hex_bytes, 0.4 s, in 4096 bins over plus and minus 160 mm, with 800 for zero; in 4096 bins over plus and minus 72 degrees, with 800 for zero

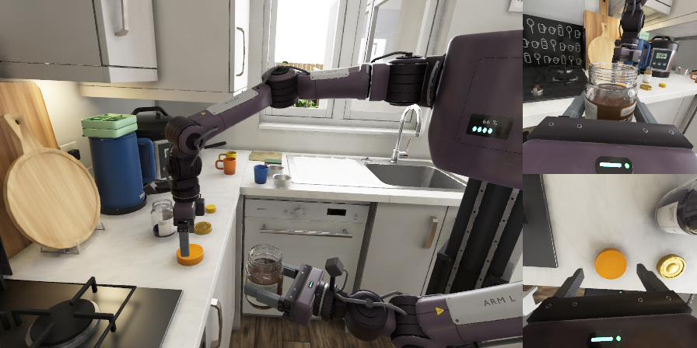R -175 418 620, 0 100 0, -12 0 99, 98. L 14 394 460, -91 0 43, 43 0 91, 75. Camera 477, 2 34 94, 100 -4 0

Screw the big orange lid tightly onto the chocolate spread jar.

7E980C9CE80080080079C800800801800800800692
